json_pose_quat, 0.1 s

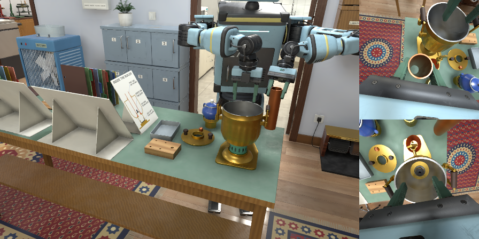R 538 -56 1068, -1 1 -100, 22 98 1, 66. L 436 88 1049, 55 -28 -78, -45 -89 1, 49. Base. Camera 1571 -201 1458, -89 -10 -44, -11 99 0
{"right": {"position": [0.538, -0.056, 1.068], "rotation": [0.008, -0.109, -0.994, -0.006], "gripper": 0.066}, "left": {"position": [0.436, 0.088, 1.049], "rotation": [0.079, 0.919, -0.216, 0.320], "gripper": 0.049}, "base": [0.000, 0.000, 0.000]}

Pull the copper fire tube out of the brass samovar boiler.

{"right": {"position": [0.542, -0.055, 1.025], "rotation": [0.002, -0.113, -0.993, -0.010]}, "left": {"position": [0.444, 0.095, 1.007], "rotation": [0.084, 0.913, -0.241, 0.319], "gripper": 0.039}}
